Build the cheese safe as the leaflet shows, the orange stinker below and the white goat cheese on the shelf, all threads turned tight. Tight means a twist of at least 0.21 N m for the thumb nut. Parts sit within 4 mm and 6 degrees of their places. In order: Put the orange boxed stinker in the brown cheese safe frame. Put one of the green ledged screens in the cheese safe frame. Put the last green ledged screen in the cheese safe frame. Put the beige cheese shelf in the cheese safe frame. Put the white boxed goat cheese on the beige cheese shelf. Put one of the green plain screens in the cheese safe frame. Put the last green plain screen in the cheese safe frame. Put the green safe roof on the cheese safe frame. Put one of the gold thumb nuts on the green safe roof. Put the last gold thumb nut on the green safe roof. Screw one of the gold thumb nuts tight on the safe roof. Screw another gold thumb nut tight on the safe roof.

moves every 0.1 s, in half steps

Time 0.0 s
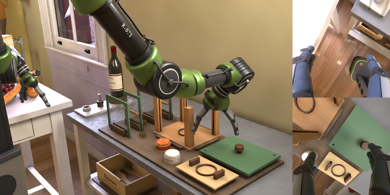C520 R553641544501599513598502482126t500425646i512574647m488574647e502572481 L361641644506597522589505454126t500575645i512426647m488426647e366580557

R500498497t500501500i500499500m500499500 L500498497t500499500i500501500m500501500
R504502496506490486500t500509500i500491500m500491500 L527492513509510497500t500491500i500509500m500509500
R511506495512472463500t500512500i500488500m500488500 L567482538521524493500t500488500i500512500m500512500
R516504493517456442500t500511500i500489500m500489500 L606472556533538491500t500489500i500511500m500511500
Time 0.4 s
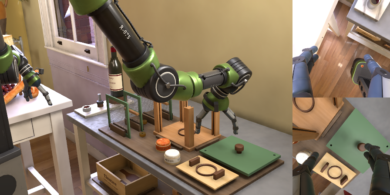C520 R555642544510598518599491490112t500435646i512564647m488564647e500574480 L367640648509596527585507448113t500566646i512436647m488436647e367580557

R516494490518446433500t500510499i500490499m500490499 L627466564540544490500t500489500i500511500m500511500
R512480486516442430500t500511500i500489500m500489500 L636462558541546488500t500489500i500511500m500511500
R503466483513440430500t500511500i500489500m500489500 L642458553543546487500t500489500i500511500m500511500
R496452479509438431500t500512500i500488500m500488500 L645456541541544485500t500489500i500511500m500511500
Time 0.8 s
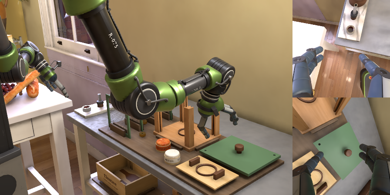C520 R557639542539585535586453519087t500447646i512552647m488552647e487581472 L390634659524586544569516430088t500553646i512448647m488448647e372580560

R489442474503438431500t500502500i500498500m500498500 L646454534541544485500t500489500i500511500m500511500
R482430470497438431500t500512500i500491500m500491500 L647450526540544484500t500489500i500511500m500511500
R474422464493436432500t500501500i500499500m500499500 L647448520539544485500t500489500i500512500m500512500
R467412460487436432500t500511499i500491499m500491499 L648446510539542485500t500489500i500512500m500512500
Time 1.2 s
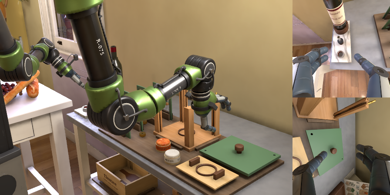C520 R555627538553567552550426545073t500455646i512545647m488545647e472586461 L415626664543573554552529420062t500540646i512461647m488461647e377579561

R460406452483438433500t500500499i500499500m500499500 L647446503540542484500t500488500i500512500m500512500
R454398447477440433500 L646444493539540482500t500488500i500512500m500512500
R449392438473442434500t500497500 L645444486539540482500t500496499i500503499m500503499
R445386431467444434500i500501500m500501500 L643442476539540482500t500487497i500510498m500510498
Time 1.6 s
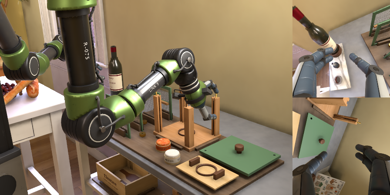C520 R547609530556554563501424565071t500456645i512544647m488544647e459588448 L440617664562556556536543417040t500529646i512472647m488472647e383578562

R442384425463446436500 L642442469539540482500t500497499i500502499m500502499
R444380418456450437500 L639440461537540481500t500488497i500509498m500509498
R444378412455456438500 L638438456536538482500t500501501i500501501m500501501
R455402427463468453500 L636438448536538482500t500494499i500504500m500504500
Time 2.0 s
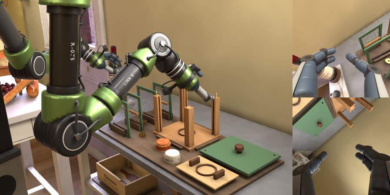C520 R538590516555550567457449574072t500455645i512544647m488544647e446586435 L464606658578537550523557421026t500521644i512478646m488478646e388578562

R473440454478482471500 L633438442537538481500t500504502i500498501m500498501
R489476480490492487500 L629438435536538480500
L626438429534536478500
L622440422534536478500
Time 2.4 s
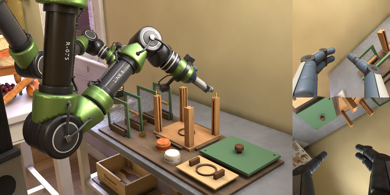C520 R536585513556550566449458575072t500455645i512544647m488544647e442584430 L486596647591519538514571431030t500524645i512477646m488477646e394577561

L618438415536536477500
L611438408536536477500
L607436400534534475500
L603438396534534475500
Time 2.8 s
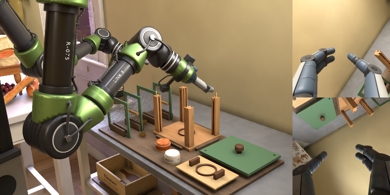C520 R536585513556550566449458575072t500455645i512544647m488544647e442584430 L506585632598500520511582444031t500524645i512476646m488476646e400577559

L599438392533532477500
L593440389534532475500
L589440385533532474500
R499498499 L583442379532532472500
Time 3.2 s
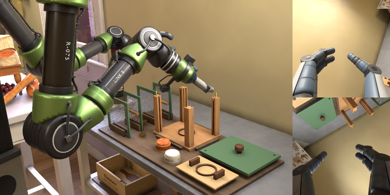C520 R536585513556550566449458575072t500455645i512544647m488544647e442584430 L522575613599484501514590458031t500524645i512476646m488476646e406576556

L576442374532530472500
L569442370532530472500
L564444367532530472500
L558446364530528471500
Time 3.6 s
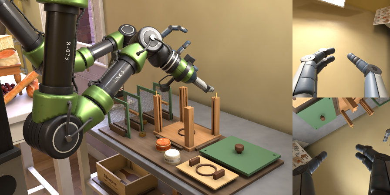C520 R536585513556550566449458575072t500455645i512544647m488544647e442584430 L534566592594471480523593472031t500524645i512476646m488476646e411575552

L554448363530528471500
L539458388523522475500
L523472431515514483500
hold
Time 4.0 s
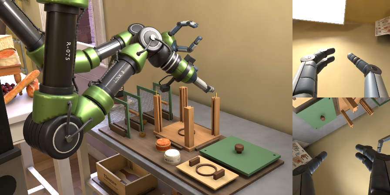C520 R536585512556550566449458575072t500455645i512544647m488544647e442584430 L541559574586463465532593481031t500524645i512476646m488476646e416574549

L499496493
hold
hold
hold
hold
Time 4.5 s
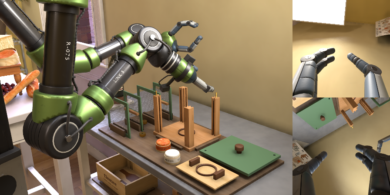C520 R536585513556550566449458575072t500455645i512544647m488544647e442584430 L541559574586463465533593481031t500524645i512476646m488476646e416574549

R497498497 L497498497
L494498497
R496498498
R496498498 L496498498
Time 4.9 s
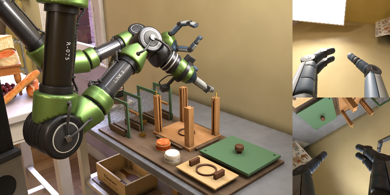C520 R536585512556550566449458575072t500455645i512544647m488544647e442584430 L540559574586463465532593481031t500524645i512476646m488476646e416575548

hold
hold
hold
B501503499
B503510496
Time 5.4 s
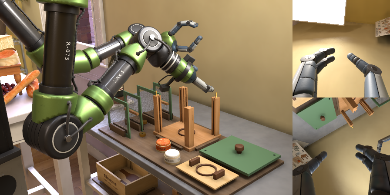C520 R536585512556550566449458575072t500455645i512544647m488544647e442584430 L540559574586463465532593481031t500524645i512476646m488476646e416575549

B505521491
L491498506500500500500 B508532486
B510542482
B513550479
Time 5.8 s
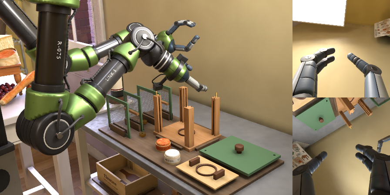C520 R530585517558549564452458577072t500455645i512544647m488544647e434584439 L537559579585463461531593480031t500524645i512476646m488476646e411575559

B515557476
B517562473
B517565471
B518566471
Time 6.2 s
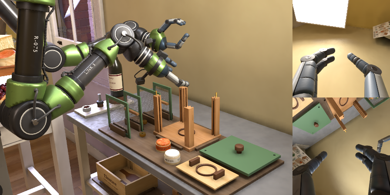C520 R518584530563550560458458580072t500455645i512544647m488544647e416584459 L530559591581463455530593477031t500524645i512476646m488476646e403575580

B518566471
B517565472
B516562473
B515556476
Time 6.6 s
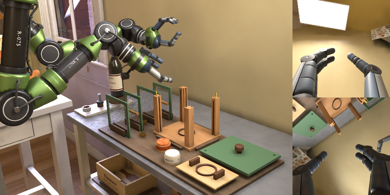C520 R507584544568550554464458583072t500455645i512544647m488544647e399584481 L523559604577463449528593475031t500524645i512476646m488476646e396575603

B513549479
B510541482
B508532486
L502498489 B505521491
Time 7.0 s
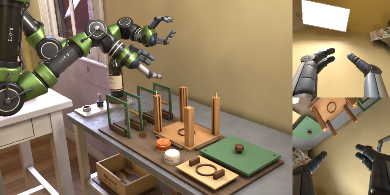C520 R500584555571550550469458585072t500455645i512544647m488544647e389584497 L520559613574463444527593473031t500524645i512476646m488476646e393575618

B502510496
hold
hold
hold
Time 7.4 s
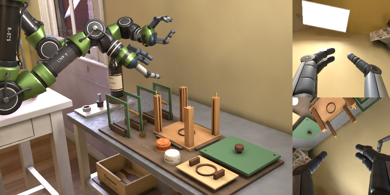C520 R499584555571549550470458585072t500455645i512544647m488544647e387584499 L519559613574463444526593473031t500524645i512476646m488476646e393575620

hold
hold
hold
hold
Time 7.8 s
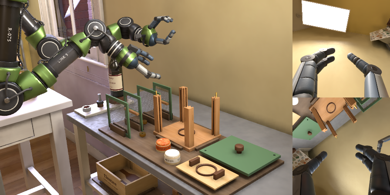C520 R499585555571550550470458585072t500455645i512544647m488544647e388584499 L520559613574463444526593473031t500524645i512476646m488476646e393575621

hold
hold
hold
hold
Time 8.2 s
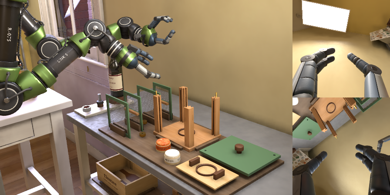C520 R499584555571550550470458585072t500455645i512544647m488544647e388584499 L520559613574463444526593473031t500524645i512476646m488476646e393575621

hold
hold
R497504501 L497504501
R496514500e502516501 L496514500e502516501
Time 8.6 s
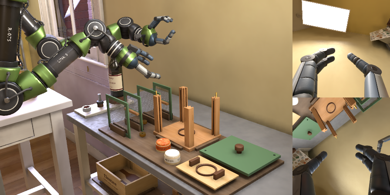C520 R499585555571550550470458585072t500455645i512544647m488544647e388584499 L520559613574463444526593473031t500524645i512476646m488476646e393575621

R497530498e502534501 L497530498e502532501
R497548498e502550501 L497548498e502548501
R498562499e498554499 L498560499e502554501
R499564502e498554499 L497564501e500554500
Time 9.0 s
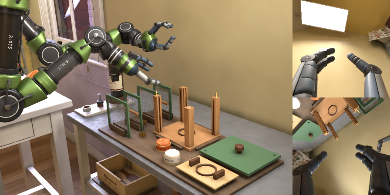C520 R499592555571550550470458585072t500455645i512544647m488544647e387590499 L520566613574463444526593473031t500524645i512476646m488476646e393581621

R497560501e500554500 L497558501e500554500
R497556501e500554500 L496556500e500554500
R497554498e502554501 L496552500e502554501
R497552498e502554501 L497552498e502552501
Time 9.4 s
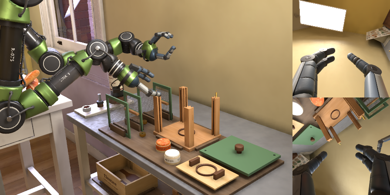C520 R499602555571549550470458585072t500455645i512544647m488544647e387599499 L519576613574463444526593473031t500524645i512476646m488476646e392590620

R498552499e502554501 L498550499e502552501
R497550501e503554502 L498550499e502552501
R497550501e503554502 L497550501e502552501
R497548501e503554502 L497548501e502552501
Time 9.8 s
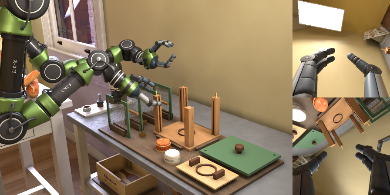C520 R499611555571550550470458585072t500455645i512544647m488544647e387608499 L520585613574463444526593473031t500524645i512476646m488476646e392599620

R498540499e507556504 L497540501e503552502
R498528499e507546504 L498526499e503540502
L498512499
hold
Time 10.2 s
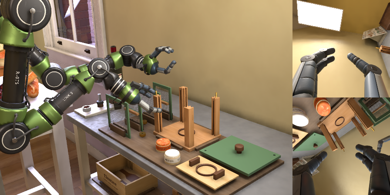C520 R499616555571550550469458585072t500455645i512544647m488544647e388616499 L520590613574463444526593473031t500524645i512476646m488476646e393606621

hold
hold
R502538504484494495500 L489502507526502485500t500495500i500504500m500504500
R509578508470488488500 L482506515552504469500
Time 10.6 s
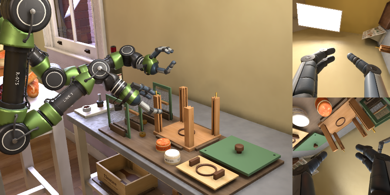C520 R500619555571551549468462587072t500455645i512544647m488544647e388616499 L519591614572464441530593479027t500522646i512478646m488478646e393606621

R511610513456482485500 L478510521574508459500t500495500
R506618518452476482500 L477516526581508456500t500497500i500504500m500504500
R495620520451472484500 L477524530584510458500t500497499i500501500m500501500
R487618520454470486500 L476532535585510461500t500492497i500505499m500505499
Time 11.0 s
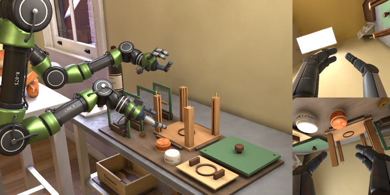C520 R501639558570557544454489588072t500455645i512544647m488544647e387615495 L515594618562479424552583519019t500518645i512481646m488481646e393606623

R489604519469476490500 L476538539587512464500t500499499i500500501m500500501
R494588513 L477542545588512467500t500495499i500504499m500504499
R500562507 L480546556589514470500t500504502i500500501m500500501
R501540503 L480548563589514473500t500499500i500502499m500502499
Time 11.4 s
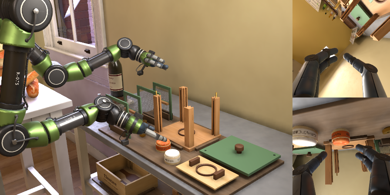C520 R500653560568559544446500584072t500455645i512544647m488544647e388615494 L512602625554509417568554550014t500515645i512484646m488484646e393605626

R500520500 L480550572590514475500t500504502i500499501m500499501
L479552581592514479500
L478550590592516484500t500503501
L480550593587516488500t500501500
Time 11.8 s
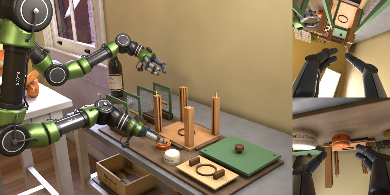C520 R500655560568559544446500584072t500455645i512544647m488544647e388615494 L508612639550545427577515562018t500518646i512483647m488483647e393604629

L488554573564512492500
L498560546
L502552520
L501538505
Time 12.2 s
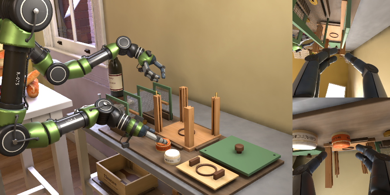C520 R500655560568559544446500584072t500455645i512544647m488544647e388615494 L508621647549559436580500561018t500518646i512483647m488483647e393604630

hold
hold
L498500499
hold
hold
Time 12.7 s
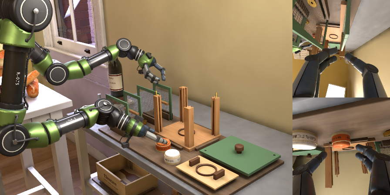C520 R500655560568559544446500584072t500455645i512544647m488544647e388615494 L508623647549559436579500561018t500518646i512483647m488483647e392604630

hold
hold
R519512511
R534526521t500503500i500497500m500497500
R536540522t500504500
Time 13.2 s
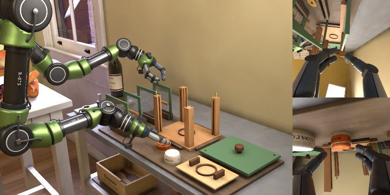C520 R504657562568559544446500584070t500456645i512543647m488543647e390616496 L508623647549559436579500561018t500518646i512483647m488483647e392604630

R520546513
R507536504t500510500i500490500m500490500
R500520500t500503500i500498500m500498500
Rt500507499i500495499m500495499
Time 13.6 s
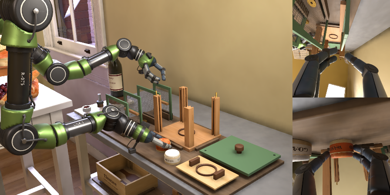C520 R506663563568559544446500584057t500463645i512538647m488537647e393617499 L508623648549559436579500561018t500518646i512483647m488483647e392604630

Rt500505500i500500499m500495500
Rm500495500
R497500501t500499500m500495500
Rt500502500i500497500m500499500
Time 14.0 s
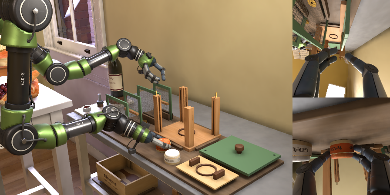C520 R506663563568559544446500584054t500465645i512538646m488534647e393617499 L508623647549559436579500561018t500518646i512483647m488483647e392604630

Rt500507499i500494500m500496499
R497488501t500512498i500491500m500493499
R497468505t500512498
R502448524500496500500t500512498i500491499m500492499
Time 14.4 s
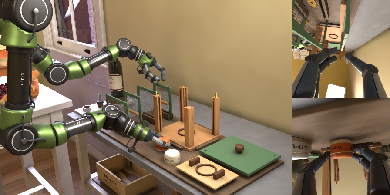C520 R506660564568559544446500584051t500467645i512537647m488534647e393617499 L508623647549559436579500561018t500518646i512483647m488483647e392604630

R509434555500490500500i500490499
R535442577500486500500m500491499
R566462587
R595482586500492500500
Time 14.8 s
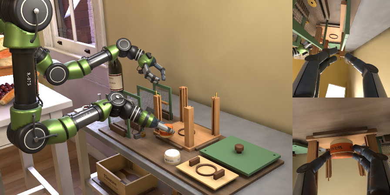C520 R512652576565559548441500581051t500467645i512537647m488534647e400619504 L508623647549559436579500561018t500518646i512483647m488483647e392604630

R610492581
R603502573500496500500
R582512557
R554518538
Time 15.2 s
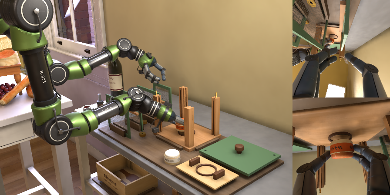C520 R529654588564559549439500580051t500467645i512537647m488534647e415619518 L508623648549559436579500561018t500518646i512483647m488483647e392604630

R526516518
hold
R500504500
hold
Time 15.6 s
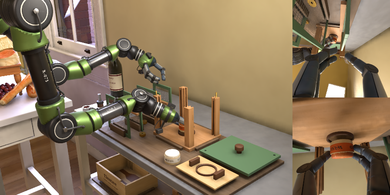C520 R531655590564559549439500580051t500467645i512537647m488534647e418619521 L508623647549559436579500561018t500518646i512483647m488483647e392604630

hold
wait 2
R498506499
R497512498
R498516496
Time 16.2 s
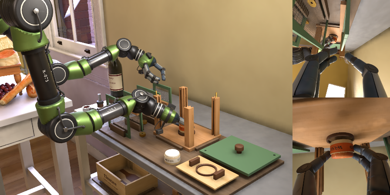C520 R531656590564559549439500580051t500467645i512537647m488534647e418619521 L508623648549559436579500561018t500518646i512483647m488483647e392604630

R498516499t500508499i500492499m500493499
R498512499t500503500i500497500m500498500
Rt500499500i500501500m500501500
R498502499t500498500i500502500m500502500
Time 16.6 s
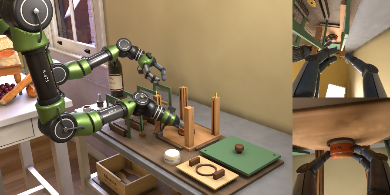C520 R531659590564559549439500580053t500466646i512537647m488534647e418619521 L508623648549559436579500561018t500518646i512483647m488483647e392604630

Rt500497500i500504500m500504500
Rt500496500i500505500m500505500
Rt500493500i500505500m500506500
Ri500501500m500504500
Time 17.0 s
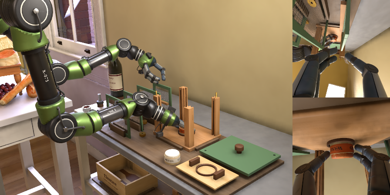C520 R531659590564559549439500580062t500462646i512542647m488539647e418619521 L508623647549559436579500561018t500518646i512483647m488483647e392604630

hold
R498476499500496500500
R498438499500488500500
R499396497500474500500
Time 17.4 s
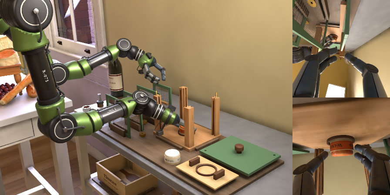C520 R531656590563559550438500578066t500458646i512542647m488541647e418619520 L508623648549559436579500561018t500518646i512483647m488483647e392604630

R500366496502454501500
R500350496502436501500t500508500i500492500m500492500
R497340498501424498500t500512500i500488500m500488500
R484344507500418496500t500512500i500488500m500488500
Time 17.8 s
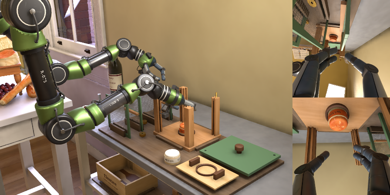C520 R531633590544560567417498556055t500463646i512536647m488536647e419619519 L508623647549559436579500561018t500518646i512483647m488483647e392604630

R465358519500414496500t500512500i500488500m500487500
R440382533502410497500t500502499i500498499m500498499
R414410548501408498500t500506499i500495499m500495499
R391444560501412498500t500505500i500494500m500495500
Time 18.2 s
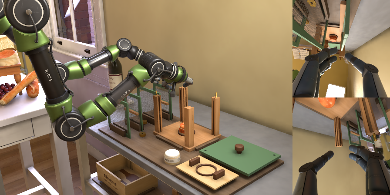C520 R522613595508559580401500510038t500472645i512528646m488527647e429618521 L508623647549559436579500561018t500518646i512483647m488483647e392604630

R376480569500420500500t500505499i500496499m500495499
R368510574500430500500t500501500i500498500m500498500
R364530576502438501500t500502500i500498500m500498500
R364540576502442501500t500505499i500496499m500496499
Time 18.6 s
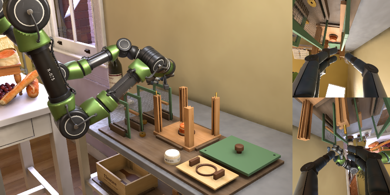C520 R501611606475559577405501469029t500476645i512523646m488522646e429617523 L508623647549559436579500561018t500518646i512483647m488483647e392604630

R364544576501444503500t500500501i500499500m500499500
R379544567499452502500t500504499i500497499m500496499
R405542552499462502500t500498501i500500501m500501501
R437534534499476502500
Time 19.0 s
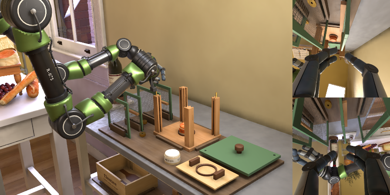C520 R481618617455559567417500444023t500480645i512520646m488519646e426618524 L508623648549559436579500561018t500518646i512483647m488483647e392604630

R466520517i500501501
hold
hold
hold
